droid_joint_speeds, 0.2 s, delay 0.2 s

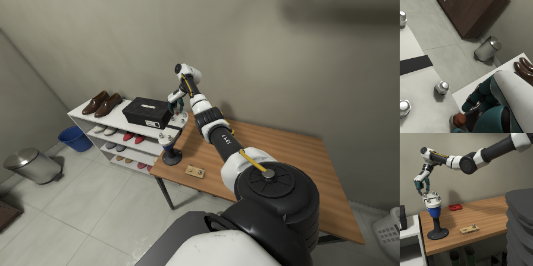R joints 62 32 46 52 -99 -69, 587 -438 209, 0 0 -100, 58 82 0, 15, tips 14 26 124, 15 67 125, 7 44 67, -10 40 60, -22 41 54. Torso joints 384. Base. Head -47 45. Camera 57 -65 687, 47 -51 -72, -73 -68 1

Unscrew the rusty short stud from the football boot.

[-0.04, 0.02, 0.07, 0.03, -0.02, 0.03, 0.86, 0.000, 0.000, 0.000, 0.000, 0.000, 0.000, 0.000, 0.000, 0.008, 0.000, 0.001, 0.005, -0.002, -0.001, 0.012, 0.000, 0.000, 0.000, 0.00, 0.00, 0.00]
